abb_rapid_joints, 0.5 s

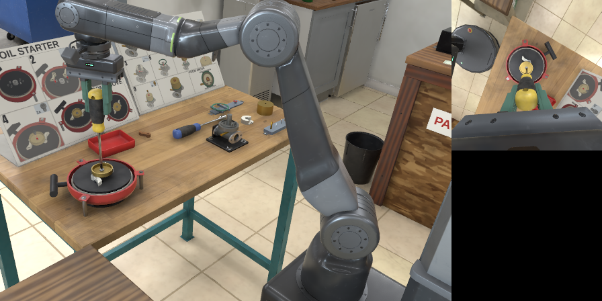R joints -33 36 47 0 97 90, 583 258 232, 0 0 -100, 84 54 0, 31. Torso joints 385. Base. Camera -216 750 669, 56 -66 -50, -73 -68 8
MoveAbsJ [-32.6,36.2,46.8,0.2,96.8,90.1], vmax, fine, tool0;
g_MoveTo 31.3;
Set_torso [385.2];
Set_base [0.0,0.0,0.0];

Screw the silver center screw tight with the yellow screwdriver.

MoveAbsJ [-33.0,36.6,46.2,-0.1,96.8,25.1], vmax, fine, tool0;
g_MoveTo 21.8;
Set_base [0.0,-0.1,0.0];
